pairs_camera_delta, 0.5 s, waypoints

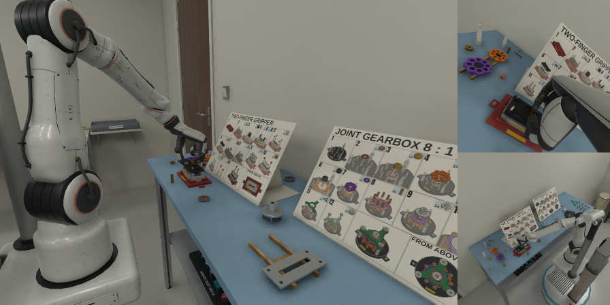R -151 50 1040, 2 96 27, 90 -14 41, 4, tips 24 47 154, 26 81 156, 9 63 91, -14 60 82, -31 59 74. Base. Camera 387, -1 -96 -26

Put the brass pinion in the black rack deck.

position x=+1 y=+4 z=+1 rotation rx=+0.6 ry=+0.4 rz=-1.3 grip=-4 thumb thumb_x=+1 thumb_y=+3 thumb_z=-1 index index_x=+1 index_y=-4 index_z=-2 middle middle_x=+0 middle_y=-1 middle_z=+1 ring ring_x=-1 ring_y=+0 ring_z=+0 little little_x=+1 little_y=+0 little_z=+1 | base forward=+0 left=+0 turn_left=+0.0
